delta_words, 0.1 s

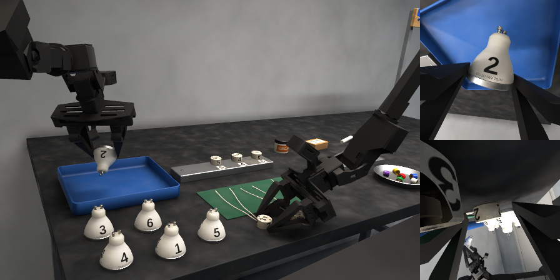R 127 331 607, -82 53 -21, 25 0 -97, 53. L -198 249 700, 11 91 39, -99 10 6, 48. Camera 347, 2 29 96, 100 -6 0

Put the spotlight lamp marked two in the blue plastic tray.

R right 6 up 1 tipaway 0 L left 1 down 3 tipnear 1 close 4
